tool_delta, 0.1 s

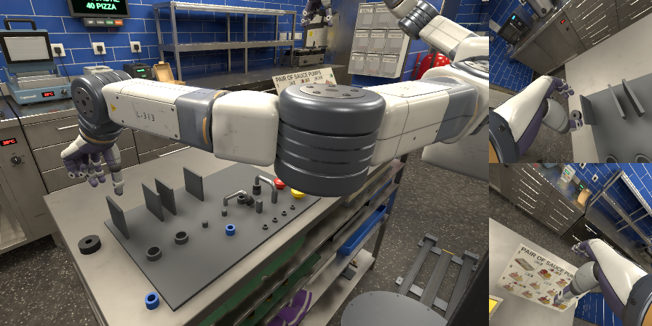R 264 -24 1085, 0 100 0, -66 0 75, 96, tips 15 -12 123, 21 106 124, 4 106 125, -13 107 122, -28 104 102. L -285 283 464, 1 100 1, 85 0 -53, 56, tips 15 -11 124, 24 -82 125, 6 -82 125, -10 -40 66, -21 -39 59. Base. Camera 421, 0 45 89, 100 0 0

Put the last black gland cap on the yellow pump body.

R500500500 L455482526501499474501t500500500i500500500m500501500r500500499l500500500 B500500500
